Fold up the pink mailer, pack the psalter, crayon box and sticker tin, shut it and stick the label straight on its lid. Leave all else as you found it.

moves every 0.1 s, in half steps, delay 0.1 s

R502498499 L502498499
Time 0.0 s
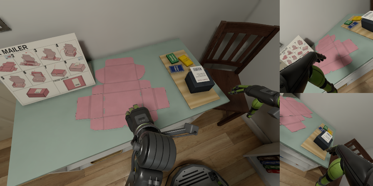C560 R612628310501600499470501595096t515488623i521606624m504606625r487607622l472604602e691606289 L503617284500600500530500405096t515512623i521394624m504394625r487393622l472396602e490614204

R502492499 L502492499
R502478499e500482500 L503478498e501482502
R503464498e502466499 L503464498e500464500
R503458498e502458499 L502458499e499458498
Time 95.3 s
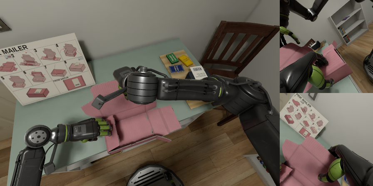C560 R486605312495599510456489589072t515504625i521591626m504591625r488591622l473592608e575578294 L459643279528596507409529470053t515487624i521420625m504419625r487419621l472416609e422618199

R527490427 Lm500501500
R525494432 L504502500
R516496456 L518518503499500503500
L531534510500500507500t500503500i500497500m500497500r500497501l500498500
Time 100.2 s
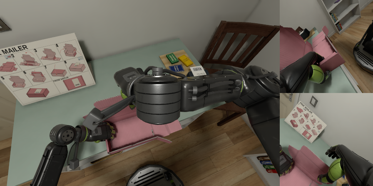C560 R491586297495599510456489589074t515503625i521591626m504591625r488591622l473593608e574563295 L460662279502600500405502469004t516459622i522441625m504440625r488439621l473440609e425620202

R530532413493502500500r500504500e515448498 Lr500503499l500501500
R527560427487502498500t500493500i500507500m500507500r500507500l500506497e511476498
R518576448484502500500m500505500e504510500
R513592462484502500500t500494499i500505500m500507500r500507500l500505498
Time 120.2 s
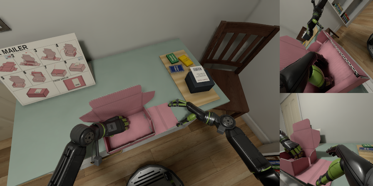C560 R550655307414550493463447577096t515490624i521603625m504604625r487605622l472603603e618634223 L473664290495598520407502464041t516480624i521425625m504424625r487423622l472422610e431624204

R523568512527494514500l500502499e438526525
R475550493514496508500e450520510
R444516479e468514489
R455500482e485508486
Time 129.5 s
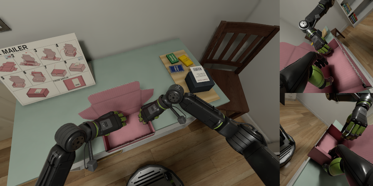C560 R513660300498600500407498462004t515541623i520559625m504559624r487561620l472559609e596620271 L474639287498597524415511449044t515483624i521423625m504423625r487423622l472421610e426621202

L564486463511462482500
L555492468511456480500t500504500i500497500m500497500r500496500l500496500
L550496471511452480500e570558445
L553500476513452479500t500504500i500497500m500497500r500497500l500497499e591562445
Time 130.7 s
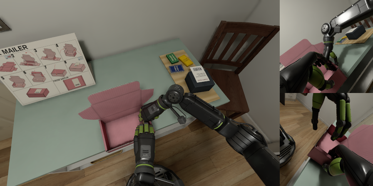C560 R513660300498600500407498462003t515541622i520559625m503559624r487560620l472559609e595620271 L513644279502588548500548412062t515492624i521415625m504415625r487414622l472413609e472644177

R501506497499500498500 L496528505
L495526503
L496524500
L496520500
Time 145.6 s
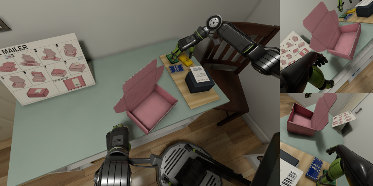C560 R563638389500600500402500482096t515489623i524604625m506605626r490540577l479537576e641603348 L486634271500600500516500401061t515491625i521415625m504414625r488414622l472412609e490596172

Rl500501493
Rr500500498l501500498
Rr500501496l501500497
Rr500500498l501500498 Lt500502500i500497501m500499500
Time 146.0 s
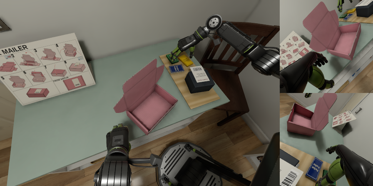C560 R563638389500600500402500482096t515488623i524606624m506606625r490540569l479538562e641603348 L486634271500600500516500401061t515491625i521415625m504414625r488414622l472412609e490596172

Rr500500498 Lt500508500i500491501m500495500r500510499l500503501
Rr500500499l500500499 Lt500515500i501486501m501488501r501532484l503527498
Lt501518498i502487499m502483500r502544460l507547479
Lt501514498i502489498m502484500r502532452l506544457
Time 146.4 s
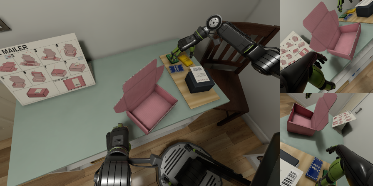C560 R563638389500600500402500482096t515488623i524606624m506606625r490540566l479539560e641603348 L486634271500600500516500401088t515505625i522400626m505403626r488446605l476440607e490596172

Lr502514464l503521453
Li501494498r501502485l500503471
Ll500498489
Lr500500496l500499497
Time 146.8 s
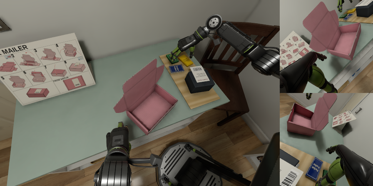C560 R563638389500600500402500482096t515488623i524606624m506606625r490540566l479539560e641603348 L486634271500600500516500401096t515513623i524396625m506394626r490460570l479461561e490596172

hold
hold
hold
Lr500500499
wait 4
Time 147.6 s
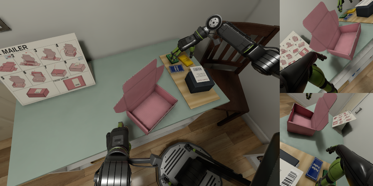C560 R563638389500600500402500482096t515488623i524606624m506606625r490540566l479539560e641603348 L486634271500600500516500401096t515513623i524396625m506394626r490460566l478461560e490596172

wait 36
R502504499
R499540503
R498576504
R498588501502500499500
R500578500
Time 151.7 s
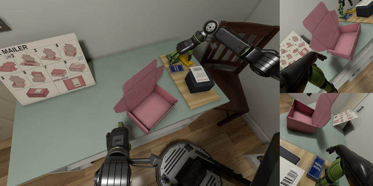C560 R563649389500600500402500482096t515488623i524606624m506606625r490540566l479539560e639607345 L486634271500600500516500401096t515513623i524396625m506394626r490460566l478461560e490597172

R500562500
R502544499
R502524499
hold
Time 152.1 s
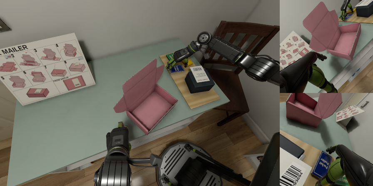C560 R563662389500600500402501482096t515488623i524606624m506606625r490540566l479539560e637610343 L486634271500600500516500401096t515513623i524396625m506394626r490460566l478461560e490596172

hold
Rt500511502i500492501m500494500
Ri500486501m500488500
R501498497i500493501m500488500
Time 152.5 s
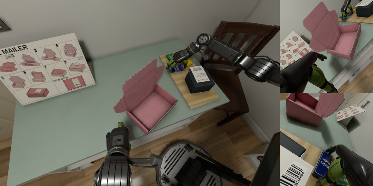C560 R563662390500600501402500482089t515495624i524598625m506600625r490540566l479539560e637610343 L486634271500600500516500401096t515513623i524396625m506394626r490460566l478461560e490596172

Rt500501500i499500500m500495500
Rt500508501i499497500m500499500
Rt501520502i499490501m500493500r500500498l500501498
Rt501531501i500485501m500487500r500500497l501500497
Rt501533500i499484501m500485499r500500497l501500497
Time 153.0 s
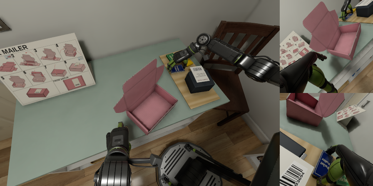C560 R563662390500600501402500482085t515497624i524597625m506597625r490540565l479539558e637610343 L486634271500600500516500401096t515513623i524396625m506394626r490460566l478461560e490596172

R502494499i499482501m500484499r500500497l501500497
R502478499r500500497
R502458499r500500497l500500498
R502436499r500500497l500500498
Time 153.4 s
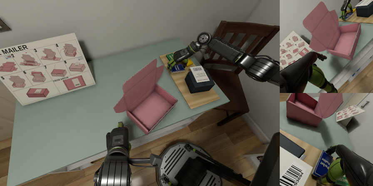C560 R563658390500600501402500482084t515497624i524596625m506597625r490540561l479539555e638609344 L486634271500600500516500401096t515513623i524396625m506394626r490460566l478461560e490596172

R501418497
R501412497r500501497l500501498
R501418497
R502450499
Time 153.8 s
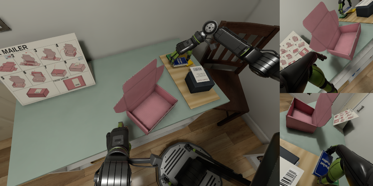C560 R563641390500600501402500482084t515497624i524596625m506597625r490540558l479540553e640604347 L486634271500600500516500401096t515513623i524396625m506394626r490460566l478461560e490596172

R502480499t502532499r499501499l500501499
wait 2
R501498497r500501499l500501499
hold
L503498498
Rr500502499
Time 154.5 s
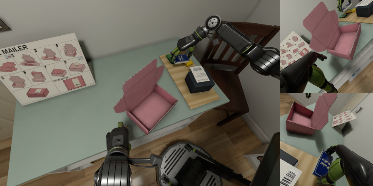C560 R563639389500600501402500482084t515498624i524596625m506597625r490542556l478542551e640603347 L486634271500600500516500401096t515513623i524396625m506394626r490460566l478461560e490597172

hold
hold
R499496454500490500500
R499492410500480500500
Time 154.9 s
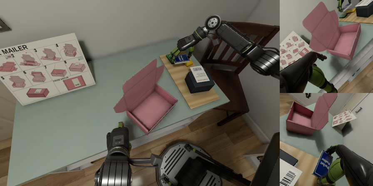C560 R562638386500600501402500479084t515498624i524596625m506597625r490543556l478542551e641604347 L486634271500600500516500401096t515513623i524396625m506394626r490460566l478461560e490597172

R500492396500476500500e535512489 L502498496
R499492394500476500500
R491494397499476498500
R478494399497476499500
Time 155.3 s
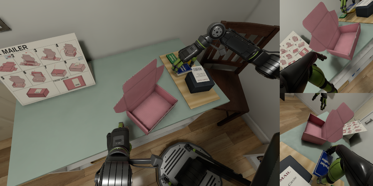C560 R561637363500600501408501462084t515498624i524596625m506597625r490543556l478542551e647607344 L486634271500600500516500401096t515513623i524396625m506394626r490460566l478461560e490597172

R458496409497474499500
R441498419500474500500
R429498426500476500500
R425496428500476500500
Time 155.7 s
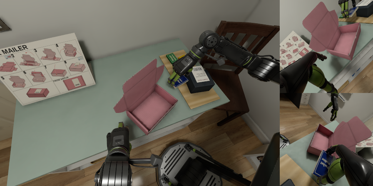C560 R549637345501600501416501445084t515498624i524596625m506597625r490543556l478542551e636610343 L486634271500600500516500401096t515513623i524396625m506394626r490460566l478461560e490597172

R425496428500476500500
R427498429500478500500
R427498429498480501500
R428500431498484501500 L502498499
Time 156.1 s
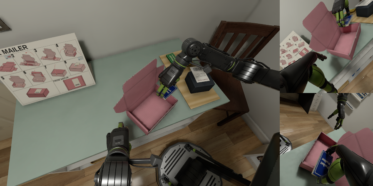C560 R532637329501600500427501431084t515498624i524596625m506597625r490543556l478542551e617611340 L486634271500600500516500401096t515513623i524396625m506394626r490460566l478461560e490597172

R434520439
R446544448501498502500
R471570470
R492588491
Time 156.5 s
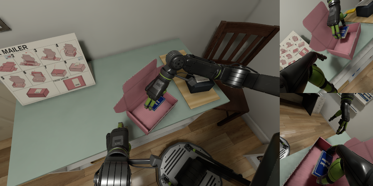C560 R520646318501600500430501429084t515498624i524596625m506597625r490543556l478542551e607614334 L486634271500600500516500401096t515513623i524396625m506394626r490460566l478461560e490597172

R503582501
R503564501
R503546501
R503532501t502524501i499487501m499488500
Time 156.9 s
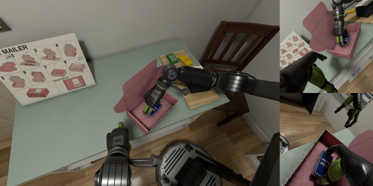C560 R520662318501600500430501429084t515498624i524596625m506597625r490543556l478542551e608619330 L486634271500600500516500401096t515513623i524396625m506394626r490460566l478461560e490597172

R503516501t500508501i500496501m500496500
Rt500499500i500501500m500501500
Rt500497500i500504500m500504500
Rt500496500i500505500m500505500
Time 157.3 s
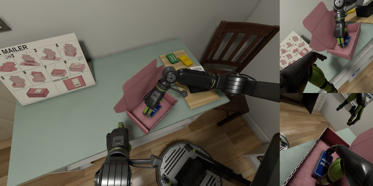C560 R520664318500600500430500429089t515495624i524598625m506598625r490543556l478542551e608619329 L486634271500600500516500401096t515513623i524396625m506394626r490460566l478461560e490597172

Rt500492498i500506499m500510500r500498504l500498504
Rm500511500l500499503
Rt500496499i500504499m500510500r500498507l501498506
Rm500506500r500500504l500500503
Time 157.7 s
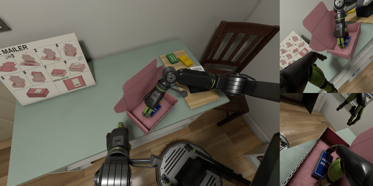C560 R520664319500600500430500429096t515487622i524605624m506608625r490541560l478540554e608619329 L486634271500600500516500401096t515513623i524396625m506394626r490460566l478461560e490597172

Rm500503500r500500504l500500503
Rm500501500r500500502l500500502
Rm500499500r500500502
Rr500500502
Rm500498500l501500501
Rm500497500r500499501
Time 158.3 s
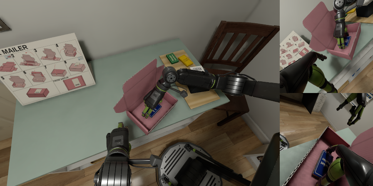C560 R520664318500600500430500429096t515487623i524606624m506609625r490540566l478539559e608619329 L486634271500600500516500401096t515513623i524396625m506394626r490460566l478461560e490597172

Rr500499501l500499501
Rm500496501l500499501
Rm500496501
hold
Rm500496501
Rm500496501
Rm500496501
Rm500496501
Rm500496501
Rm500496501
Rm500496501
Rm500496501
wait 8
Rm500496500
hold
hold
hold
hold
Rm500498501
hold
Rm500499501
hold
hold
hold
Rm500499500
hold
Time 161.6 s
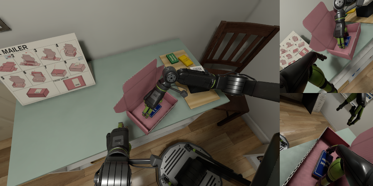C560 R520664319500600500430500429096t515487623i524606624m506606626r490540566l479539560e608619329 L486634271500600500516500401096t515513623i524396625m506394626r490460566l478461560e490597172

hold
Rm500500501
hold
hold
hold
hold
Rm500501499 L504498502
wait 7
R501452497m499501501
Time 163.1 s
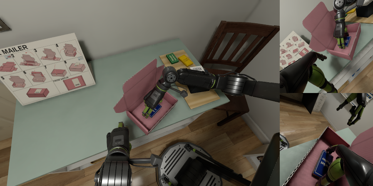C560 R520664319500600500430500429096t515487623i524606624m506606625r490540566l479539560e608619329 L486634271500600500516500401096t515513623i524396625m506394626r490460566l478461560e490597173

R503406498t500501501i500499501
R506386503501502502500m500499500
R515396510501504502500t500503501i500497501m500497500
R540422532504506502500
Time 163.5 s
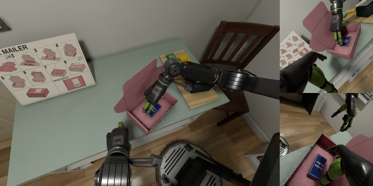C560 R520645319499600501429500430096t515488623i524605625m506606625r490540566l479539560e608613335 L486634271500600500516500401096t515513623i524396625m506394626r490460566l478461560e490597173

R564454555504506502500t500503501i500498500m500496500
R580480569505508504500t500506502m500498500r500500499
R584494574505508504500t500503501i500500499m500496500r500501500
R586498572505508504500t500506501r500500499
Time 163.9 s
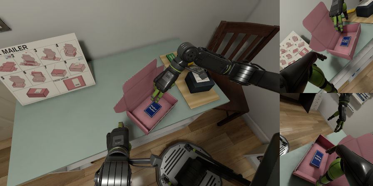C560 R534637332497600505425501434092t515493625i523598627m506603625r490540566l479539560e624612341 L486634271500600500516500401096t515513623i524396625m506394626r490460566l478461560e490597173

R583498572505508504500t500513502i500499500m500494500r500500497l501500498
R583498572506508503500t500501499i501503498m500497500r500499500l501500500
R583500575506508503500t500499499i501504498m500496500r500500501
R576500579505508504500i501506498l500500501
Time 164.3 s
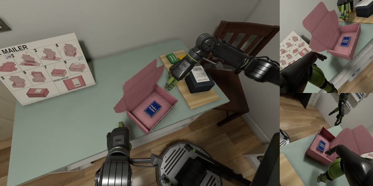C560 R553637348494599510421501439080t515501626i523594628m506598625r490540565l479539559e643609343 L486634271500600500516500401096t515513623i524396625m506394626r490460566l478461560e490597173

R570500584505508504500t500500499i500500498m500497500
R561500589506508503500t500506501i500505499m500497500
R553500594506508503500t500503500i500504498m501497500
R547500597505508504500t500502500i500500499
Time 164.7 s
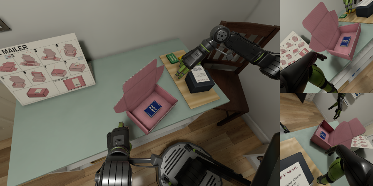C560 R567637367491599514417501444080t515501625i524598627m506594625r490540566l479539560e654604344 L486634271500600500516500401096t515513623i524396625m506394626r490460566l478461560e490597173

R546500596505508504500t500500499i500492499m500498500
R546498596506506503500
R547500597i500498498
R547500597t500505500i500507499m500497500
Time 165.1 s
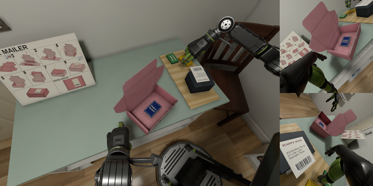C560 R577637389489598518415500448075t515502624i523591626m506592625r490540566l479539560e653601347 L486634272500600500516500401096t515513623i524396625m506394626r490460566l478461560e490597173

R543500590t500501500i500501500m500499500
R527498554i500499500
Rt500498500m500501500
R501498497502502499500
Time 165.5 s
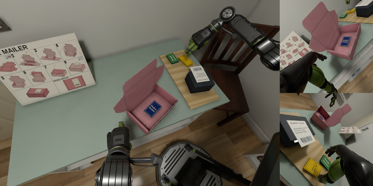C560 R585638405489598517415500448073t515503624i523593626m506591625r490540566l479539560e647597350 L486634272500600500516500401096t515513623i524396625m506394626r490460566l478461560e490597173

hold
hold
hold
L499498498
L498498497
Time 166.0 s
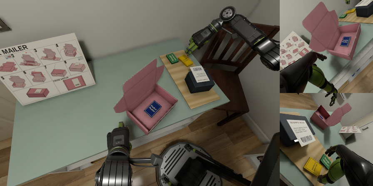C560 R585638405490598518414500448074t515502624i523592626m506591625r490540566l479539560e647597350 L486634272500600500516500401096t515513623i524396625m506394626r490460566l478461560e490597173

hold
hold
hold
R497538499500498500500
